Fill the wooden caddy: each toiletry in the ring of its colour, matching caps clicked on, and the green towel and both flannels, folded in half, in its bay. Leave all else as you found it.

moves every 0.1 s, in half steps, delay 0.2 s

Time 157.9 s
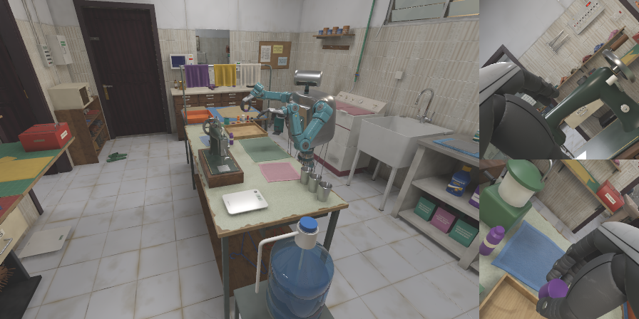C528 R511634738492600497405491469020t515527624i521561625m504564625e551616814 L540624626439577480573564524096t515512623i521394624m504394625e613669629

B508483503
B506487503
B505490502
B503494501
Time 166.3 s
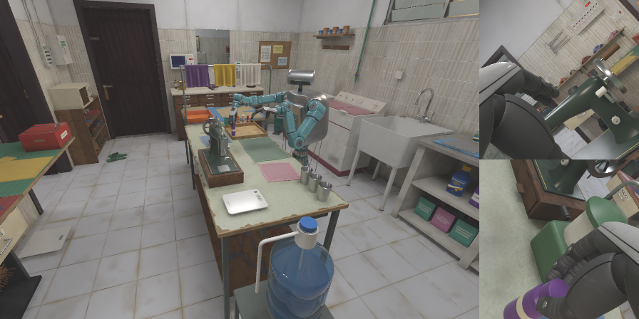C528 R486656711503600501446502416020t516528624i521560625m504564625e532627791 L533624634439577479573564525096t515512623i521394624m504394625e605669638

R501496579500534500500
R502496575500534498500
R502498573500534498500
R503498571500536500500
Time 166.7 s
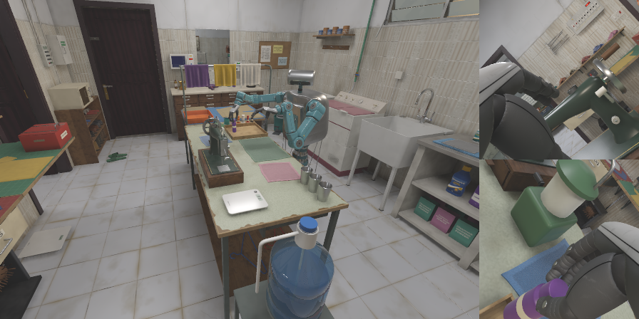C528 R487655729503600499427502432020t516528624i521560625m504564625e535627808 L533624634440577479573564525096t515512623i521394624m504394625e605669638

R503498571502536500500
R501500571502534498500
R500500573500534498500
R500498573500534500500
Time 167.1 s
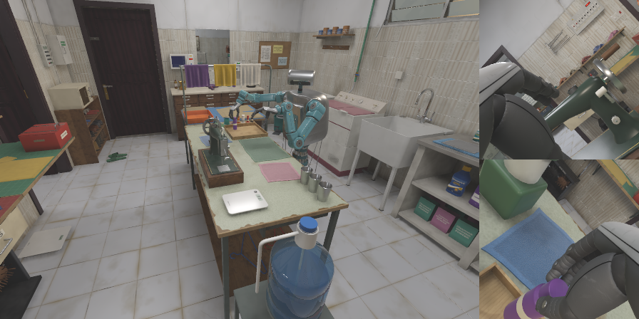C528 R488654746503600499410502457020t516528624i521560625m504564625e541626821 L533624634439577479573564525096t515512623i521394624m504394625e605669638

R502498575500534500500
R501500579500534500500
R497500579500536500500e530484539
R498502577502536498500
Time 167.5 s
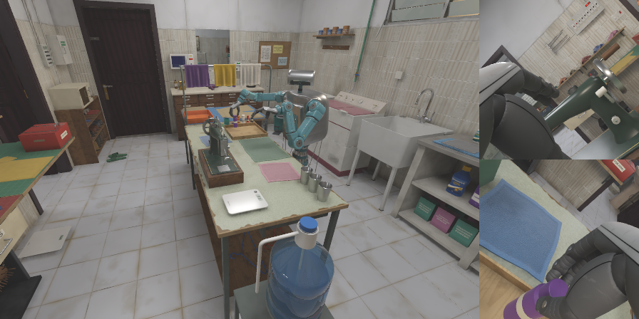C528 R488654760503600498403502478020t516528624i521560625m504564625e546625829 L533624634440577479573564525096t515512623i521394624m504394625e605669638

R496502572502534498500
R495504570500534500500
R492504572500534500500
R490504573500534500500
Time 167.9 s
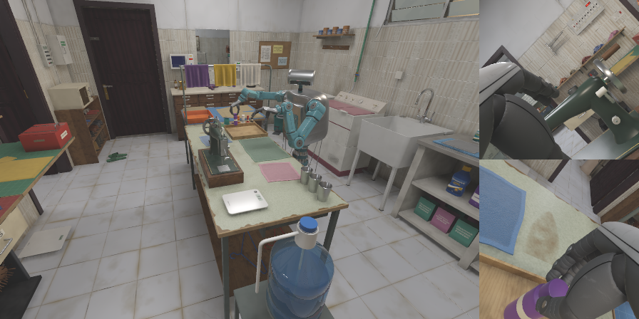C528 R488655777503600497400503504020t516528624i521560625m504564625e552622836 L533624634439577479573564525096t515512623i521394624m504394625e605669638

R487506579502532500500
R486508587502530500500
R484512589500524500500
R478514586500518500500
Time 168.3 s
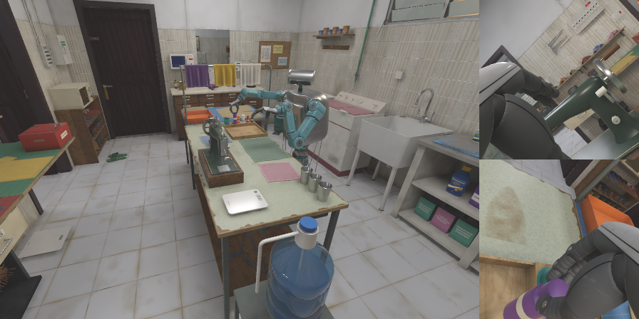C528 R486656793502600496404503529020t516528624i521560625m504564625e558621841 L533624634440577479573564525096t515512623i521394624m504394625e605669638

R479512567500510500500
R485508542500506500500
R493504521
hold
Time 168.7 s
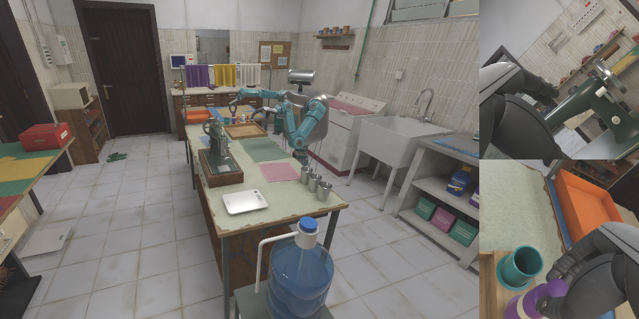C528 R482659810502600496409503542020t516528624i521560625m504564625e563619845 L533624634440577479573564525096t515512623i521394624m504394625e605669638

hold
hold
hold
R502500498504500503500
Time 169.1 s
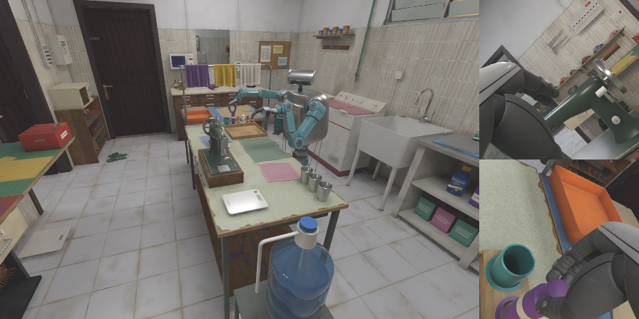C528 R481659813501600496410503543020t516528624i521560625m504564625e563619846 L533624634440577479573564525096t515512623i521394624m504394625e605669638

R505504495507500507500
R505508493507500507500
R503510494505500505500t501517495m501493497
R500510498
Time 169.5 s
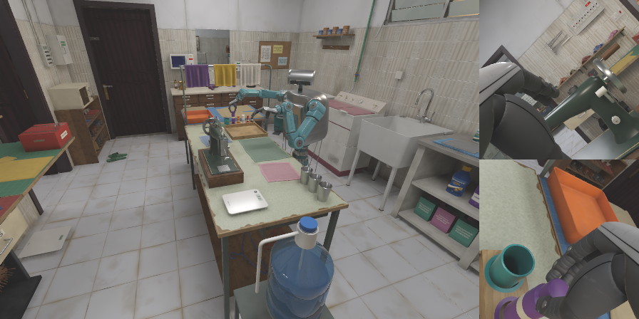C528 R482660813498600499410499543020t516528624i521560625m504564625e564619846 L533624634440577479573564525096t515512623i521394624m504394625e605669638

R500512498
R500512500
R500512500
R500510500
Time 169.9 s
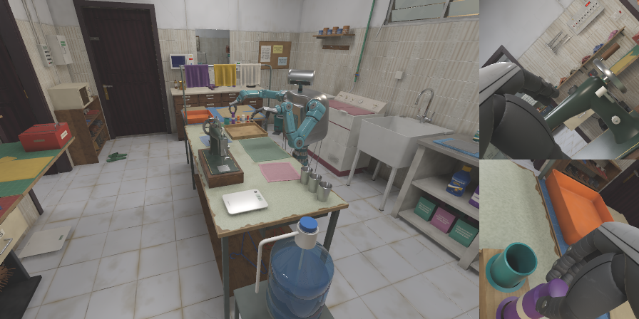C528 R482662812497600501410497543020t516528624i521560625m504564625e564620846 L533624634440577479573564525096t515512623i521394624m504394625e605669638

R500510500
R500510500
R500510500
R500510500
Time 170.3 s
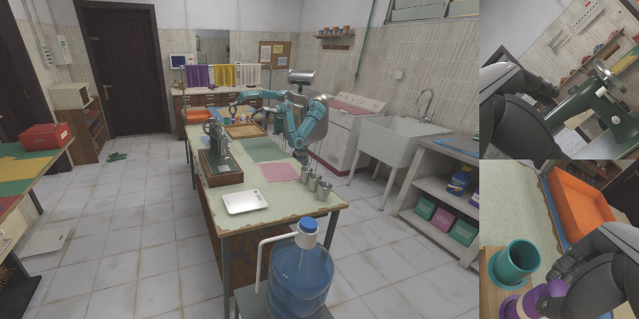C528 R482664812497600501410497543020t516528624i521560625m504564625e564620846 L533624634440577479573564525096t515512623i521394624m504394625e605669638

R500512500
R500512500
R500510500
R500510500
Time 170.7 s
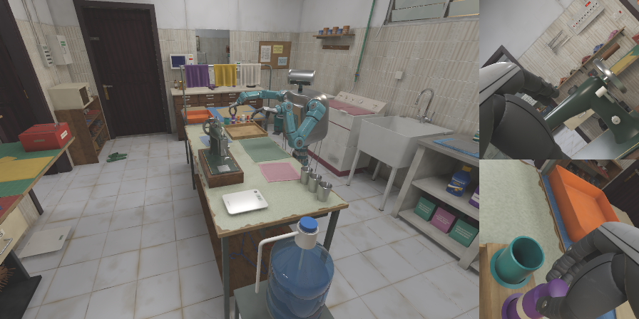C528 R482667812497600501410497543020t516528624i521560625m504564625e564621846 L533624634440577479573564525096t515512623i521394624m504394625e605669638

R500512500
R500512500
R502512500
R502508500
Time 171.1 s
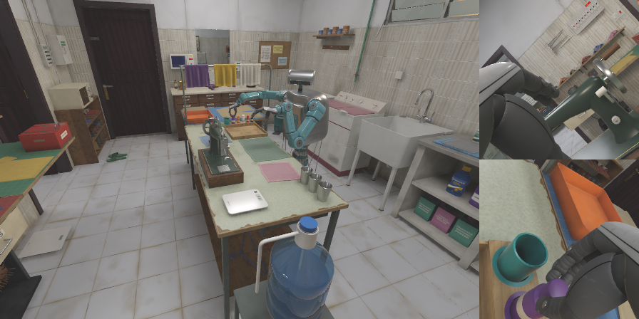C528 R482669812497600501410497543020t516528624i521560625m504564625e564621846 L533624634440577479573564525096t515512623i521394624m504394625e605669638

R500500500
hold
hold
hold
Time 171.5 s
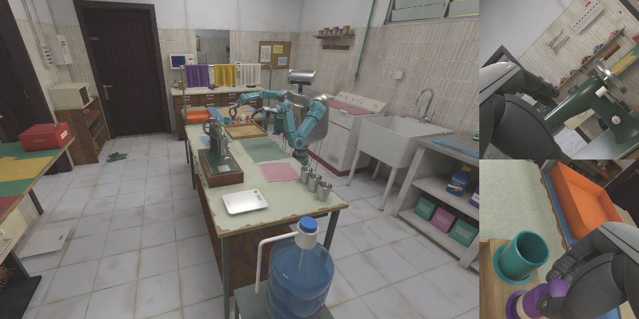C528 R482670812497600501410497543019t516528624i521560625m504564624e564621846 L533624634439577479573564525096t515512623i521394624m504394625e605669638

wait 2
Rt501515496i499491497 Lt500494502i500501501m500502500
Rt500506499i500496499m500497499 Lt500488501i500507501m500507500
Rt500499500i500501500m500501500 Lt500484501i500512501m500512500
Rt500499500i500501500 Li500514500m500512500
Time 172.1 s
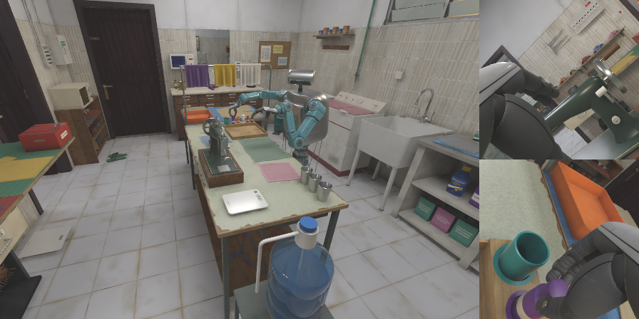C528 R482670812497600501410497543020t516528624i521560625m504564624e564621846 L533624634440577479573564525096t515511623i521395624m504394625e605669638

Rt500499500i500502500m500502500 Lt500490500i500512500m500512500
Rt500498500i500502500m500502500 Lt500495500i500505500m500511500
Rt500496500i500505500m500505500 Lt500496500i500505500m500505500
Rt500491500i500513500m500511500 Lt500499500i500501500m499500500
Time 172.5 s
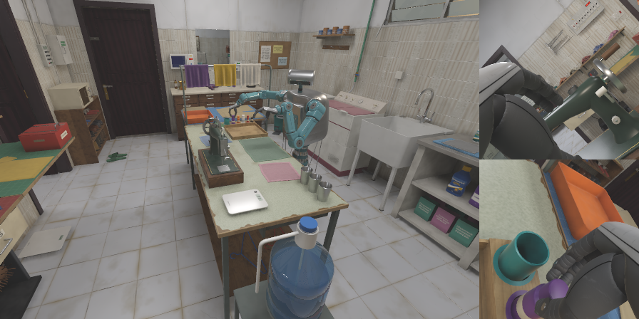C528 R482670812497600501410497543024t516525625i521562625m504566625e564621846 L533624634440577479573564525071t515495624i521411625m504408625e605669638

Rt499487500i500517500m500515501 Lt500490500i500507500m500502500
Rt499488500i500516500m500514501 Lt500499500i500501500m500501500
Ri500510500m500508500 Lt500491500i500507500m500505500
Lt500504500i500499500m500501500
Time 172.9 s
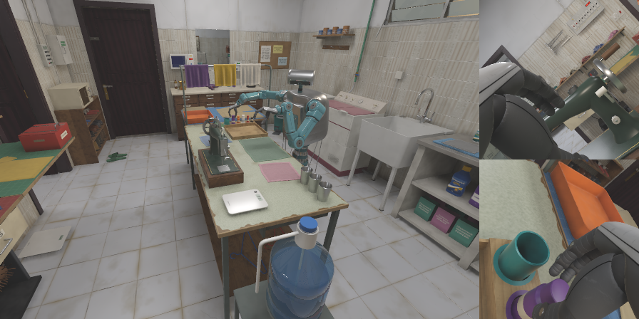C528 R482670812497600501410497543043t516517625i521574626m504577625e564622846 L533624634440577479573564525061t515490625i521415625m504413625e605669638

hold
hold
hold
Li500499500
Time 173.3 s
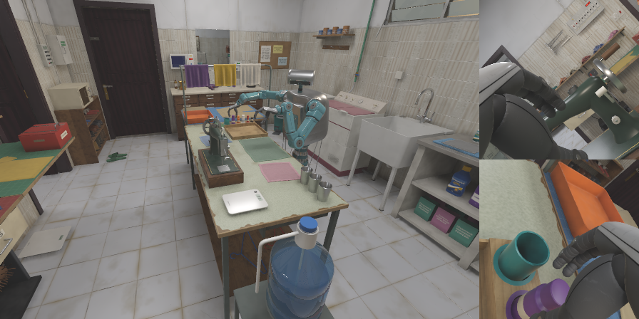C528 R482670812497600501410497543059t515510625i521584626m504584625e564622846 L533624634440577479573564525057t515488625i521417625m504416625e605669638

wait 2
R500498500
R500484500 L499500504501502496500
R500464498 L499498508502506490500
R504442488500494498500 L498498514503510482500
R508426475498488498500 L497498518504514476500
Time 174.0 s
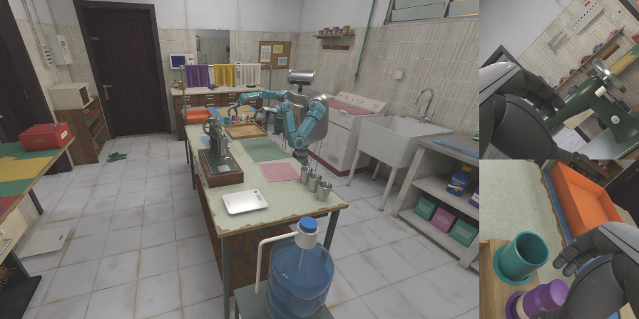C528 R482669812497600501410497543060t515510625i521584626m504584625e564621846 L533625635440578479573563525060t515491625i521416625m504416625e605669638

R514436452499480496500 L498498522502516474500
R519458432499472496500 L498498522502516474500e468458485
R521482422501466496500 L496500522502518474500e478456474
R523496421500462498500 L498502522504518474500e482454471
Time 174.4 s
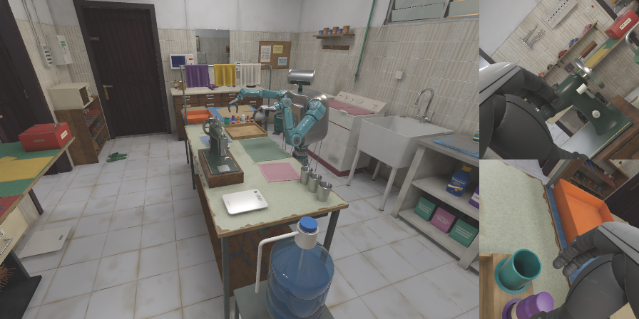C528 R483655807498600500406498535060t515510625i521584626m504584625e563619845 L533624639452586486584550518060t515491625i521416625m504416625e598662637

R523500423500462500500 L500502524504518474500e484456473
R520502424500464500500 L500502526502520474500e486458475
R518504428500464500500 L500502526502520476500e489460478
R520504428498462500500 L500504526502520478500e493462479
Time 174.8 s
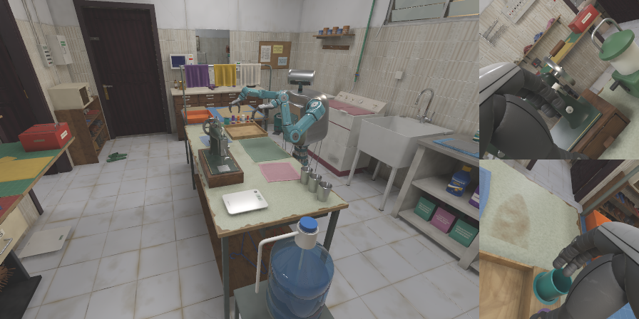C528 R488653790500600500400500509060t515510625i521584626m504584625e559621843 L533625644468594493594533507060t515491625i521416625m504416625e594653631

R519504430498462498500 L500504526502522478500e495464481
R519504430500464498500 L501504529502524478500e494466485
R518504428500464500500 L501506531503524480500e494472489
R518504428498464500500 L503508533503526484500e496476489
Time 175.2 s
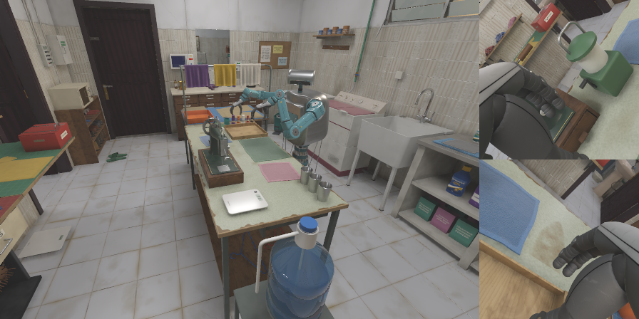C528 R492654774500600500402500481060t515510625i521584626m504584625e555623839 L534626650484599497599515493060t515491625i521416625m504416625e592644626

R520504426498464500500 L504510537500528488500e498480489
R520504424500464500500 L506510537500528490500e499482492
R520506424500464500500 L508514540501530494500e504490490
R521508422500462500500 L514518541503530496500e510496487
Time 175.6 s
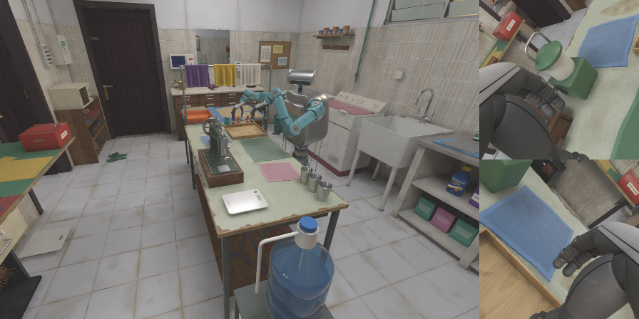C528 R496655758500600500410500456060t515510625i521584626m504584625e550626833 L535628657497600499596503474060t515491625i521416625m504416625e591639624

R521508418498462500500 L522526538500530498500e517502481
R522506414498464500500 L528532537500532500500e527502474
R524510413500464500500 L535540536502532500500e533504469
R522510412500464500500 L539544537502532500500e532510475
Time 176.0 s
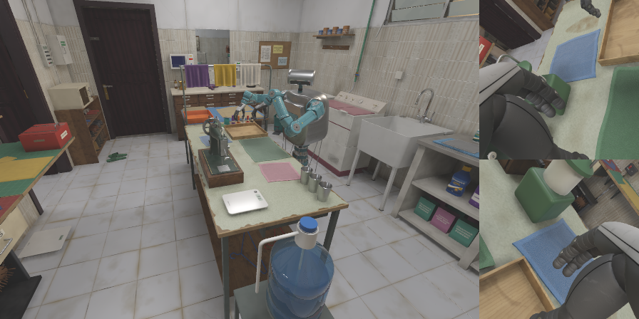C528 R500656741500600500426500433060t515510625i521584626m504584625e543629823 L538632666500600499588500453060t515491625i521416625m504416625e593637621

R522514412500464500500 L541548535502530500500
R522514412498464500500 L543550533502530500500
R522516412498464500500 L545556532500532500500
R522520414500464500500 L546558530500532498500
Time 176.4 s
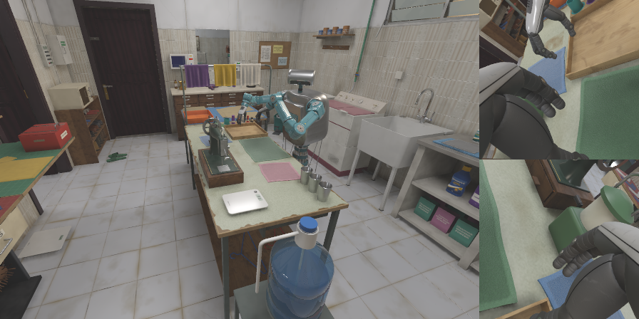C528 R505659722500600501447501415060t515510625i521584626m504584625e537631809 L546641673500600499575500434060t515491625i521416625m504416625e599640616

R522522416500464502500 L546560528500528498500
R522524416498462502500e491504428 L546562528500528500500
R522528416498462500500 L544564525500526500500
R522530416500464500500 L543564521500524498500
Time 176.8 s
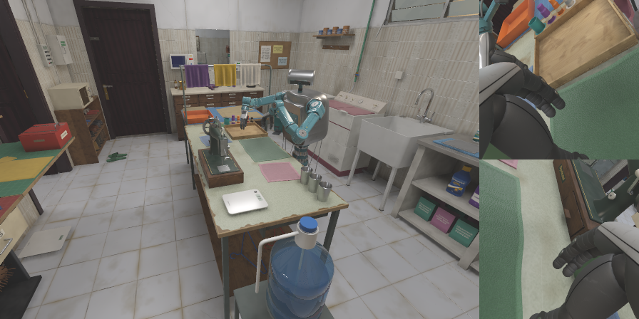C528 R510663704500600500472501404060t515510625i521584626m504584625e534634793 L556653680500600500558500418060t515491625i521416625m504416625e605648616

R521534418500464500500 L540568515500522498500
R521540420500464500500 L537570510502518500500
R522552427498466502500 L534574505502514500500
R521562433498466502500 L530576505500512500500
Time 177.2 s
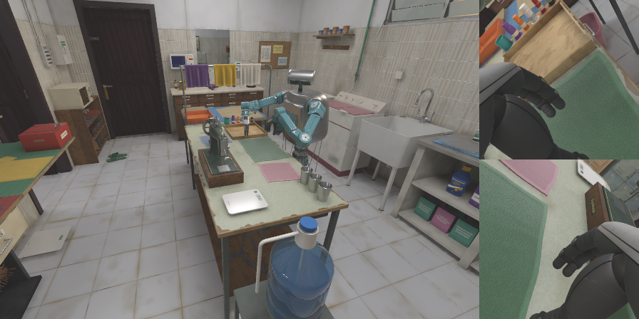C528 R514669686500600501500501400060t515510625i521584626m504584625e534635776 L565668684500600499542500409060t515491625i521416625m504416625e613656616

R514574450500472500500 L526576504500510500500
R510582465500480500500 L522576502500508500500
R506570479500486502500 L516560501500506500500
R504546488498492502500 L510540502
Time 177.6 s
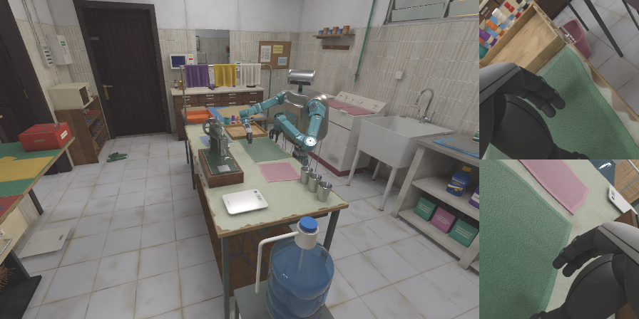C528 R518682672501600500524500403060t515510625i521584626m504584625e539638758 L572684686500600500533500406060t515491625i521416625m504416625e625662616

R501524496 L506520501
hold
hold
hold
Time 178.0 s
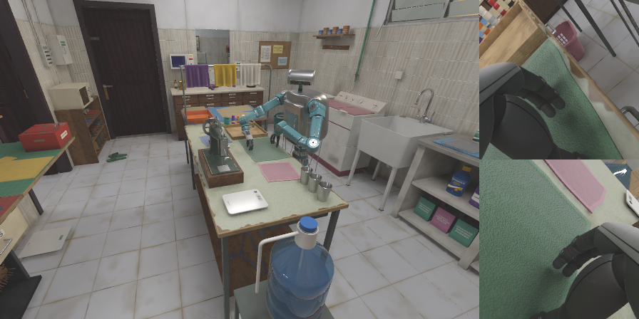C528 R519693668500600500531500405060t515510625i521584626m504584625e543642753 L575693686500600500531500405060t515491625i521416625m504416625e630664616

L500500498
R500506502 L500506498
R500512502 L500514498502500500500
R500514502498500500500 L498516500
R500512500 L498512500502500500500
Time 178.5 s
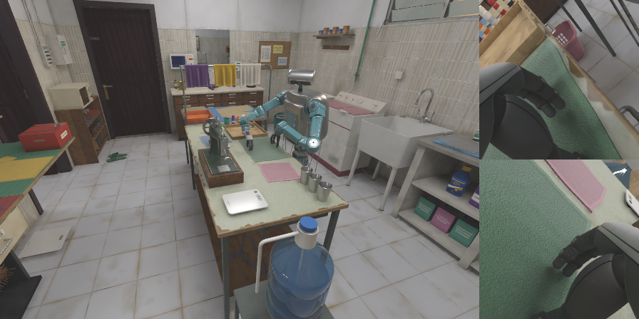C528 R519694668500600499530499405060t515510625i521584626m504584625e543642753 L575694686500600500531500405060t515491625i521416625m504416625e631664616

R500510500 L500510500
R500510500
R500508500 Lt499499500
hold
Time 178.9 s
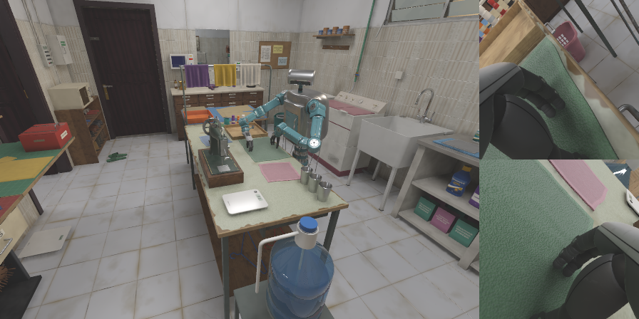C528 R519696669500600498530499405060t515509625i521584625m504584625e544643753 L575696686499600501531502405060t515491624i521416625m504416625e632665616

Rm500500501 L500506500
hold
Ri500501500
Rt501501500
Rm500501500
hold
Rt500502500i500499500m500499500 Lt499498500i500501500m500501500
Rt500505500i500495500m500495500 Lt500495500i500505500m500505500
R500506500
Ri500495500m500495500 Li500505500m500505500
Rt500505500i500495500m500495500 Lt500495500i500505500m500505500
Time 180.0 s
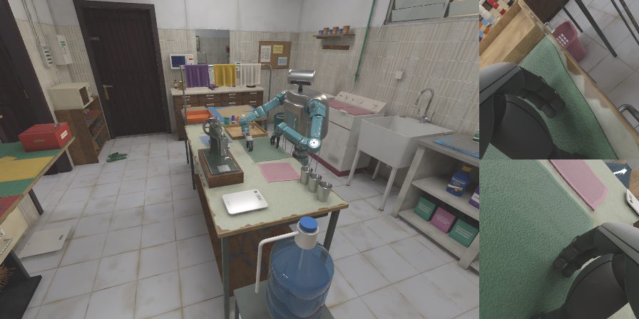C528 R519696669500600499530499405059t515509624i521583625m504583625e544643753 L575696686499600501531501405059t515491624i521417625m504417625e632665616

Rt500505500i500495500m500495500 Li500505500m500505500
Ri500495500m500495500 Lt500495500i500505500m500505500
Rt500505500i500495500m500495500 Lt500495500i500505500m500505500
Ri500494500m500495500 L500506498t500495500i500505500m500505500
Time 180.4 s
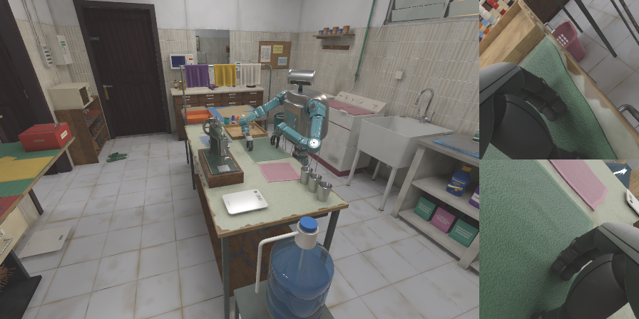C528 R519696669500600499530499405050t515512624i521577626m504577625e544643753 L575696686499600501530501405051t515489624i521423625m504423625e632665616

Rt500505500i500494500m500495500 Lt500495500i500505500m500505500
Rt500505500i500494500m500495500 Lt500495500i500505500m500505500
R500508502t501505500i500494500m500495500 Lt500495500i500505500m500505500
Rt501506500i500494500m500495500 Lt500494500i500505500m500505500
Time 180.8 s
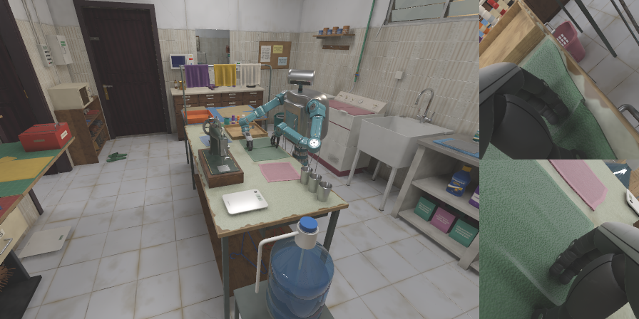C528 R519696668500600499530499405042t515515624i521571626m504571625e544643753 L575696686499600501530501405043t515486624i521428625m504428625e632665616

Ri500494500m500495500 Li500505500m500505500
Rt500506500i500493500m500495500 Lt501494500i500505500m500505500
R500506500t500506500i500493500m500495500 Lt501494500i500506500m500505500
Rt500506500i500493499m500495500 Lt501494500i500506500m500505500
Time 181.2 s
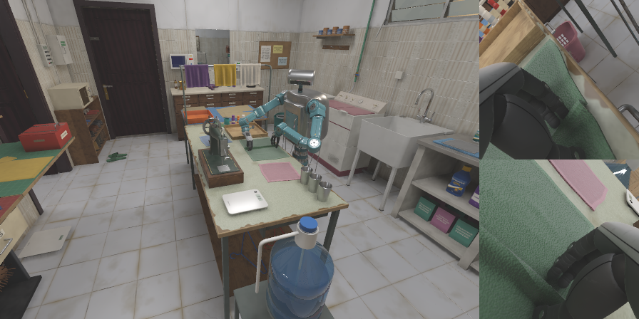C528 R519696669500600498530499405032t515518625i521565626m504565625e543643753 L575696686499600501530502405034t514482625i521433626m504434625e632665616

Rt500507500i500492499m500495500 Lt500493500i500506500m500505500
R500508502t500507499i500493499m500495500 Lt500493500i500506500m500505500
Rt500507500i500494500m500495500 Lt500493500i500506500m500505500
Rt500507500i500495500m500495500 Lt500493500i500507500m500505500
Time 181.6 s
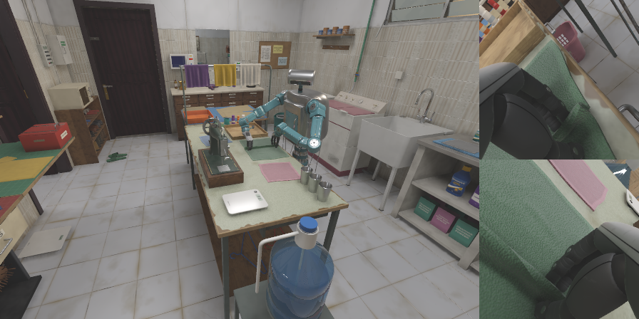C528 R519696669500600499530499405018t515524625i521556626m504558625e543643753 L575696686499600501530502405021t515477625i521441626m504440625e632665616

Rt501506500i500495499m500495500 L500506498t500492499i500507499m500505500
Rt501507499i500494498m500495500 Lt500492500i500508499m500505500
Rt501508500i500496499m500495500 Lt501492499i500507498m500505500
R500506500t500503499m500495500 Lt501495500m500505500
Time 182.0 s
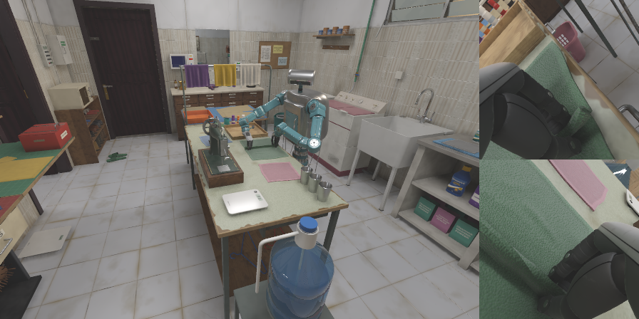C528 R519696669500600499530499405007t515529625i521551626m504553625e543643753 L575696686499600501530502405010t514471625i521447626m504445625e632665616

Rt501512497i499495498m500497498 Lt501498499m500506500
Rt502524492i498486494m501493496 Lt501486496i499507497m500504498
Rt504534486i497481490m501490494 Lt503475492i498514495m501506496
Ri498480490 L500506498t504465486i497519491m501509494
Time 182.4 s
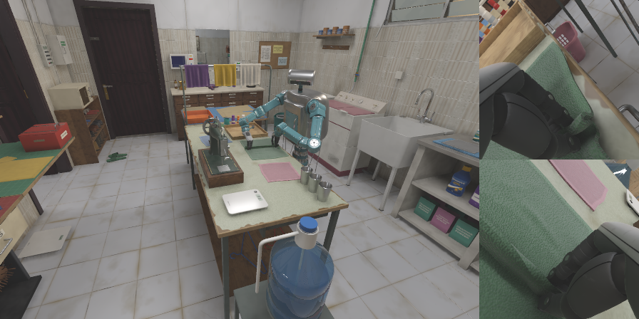C528 R519696669500600499530499405002t515531625i521549625m504549625e543643753 L575695686499600502530502405004t515470625i521450625m504451626e632665616

R498508500
Rt504532487 L500506500
Li497520490
R500506500 Lt504467486m502509495
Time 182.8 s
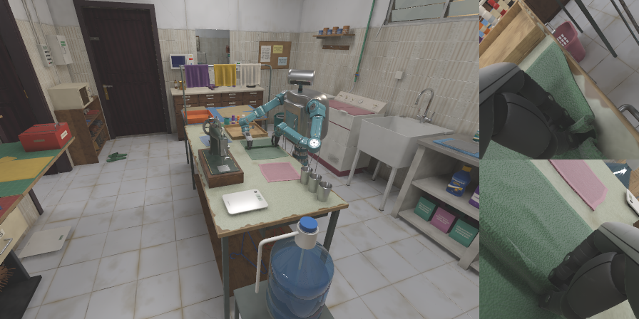C528 R519696669500600499530499405001t515533625i521548625m506548625e544643753 L575695686499600501530502405001t515467625i522451625m503451625e632665616

hold
hold
hold
hold
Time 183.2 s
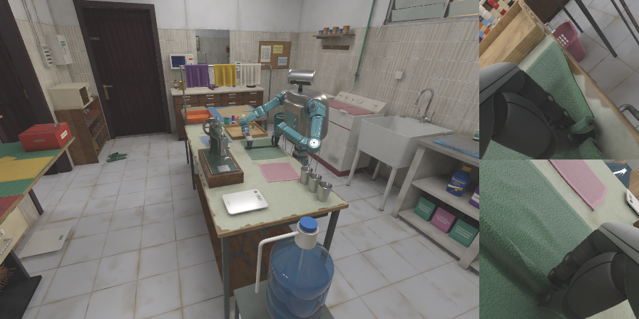C528 R519696669500600499530499405001t515533625i522549625m506549625e544643753 L574695686499600501530502405000t515466625i521451625m504451625e632665616

hold
R500508500
hold
hold
hold
R500506500
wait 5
R500508500
hold
hold
hold
R500500502500500498500 L500500500
R500494502 L502494500
R500486500 L502486500
R502478500 L500478500m500510495
R500472500m499490495 L500472500
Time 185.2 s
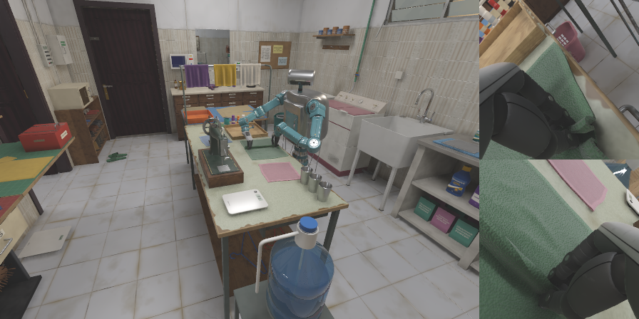C528 R519695669501600499530499405001t515533625i522549625m506549625e543643753 L575695686500600501530501405000t515466625i521451625m505451625e631665616

R500468500 L500468500
R500466500 L500466500
R500468500t503532487m502490495 L500468500t504467486
R500480500 L500480500
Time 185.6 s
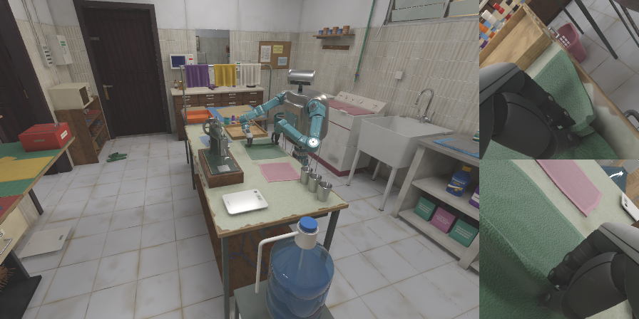C528 R519689669501600499530499405000t515533625i522549625m503548625e542641754 L575688685500600501531501405000t515466625i521451625m502453625e629663615

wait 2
R500500500t503533486
R500498500 L500500500i497521489
R500488500 L500490500
R500476500 L500476500
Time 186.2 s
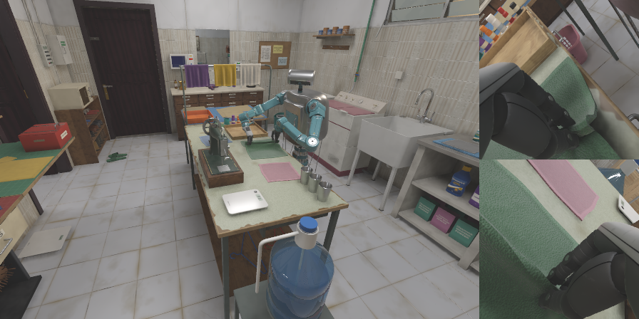C528 R519685669501600499530499405000t515533625i522549625m502547625e541640754 L575685685500600501530501405000t515466625i521451625m502453625e627662615

R500460500 L500460500
R500448500 L500448500
R500444500 L500444500
R500444500 L500444500
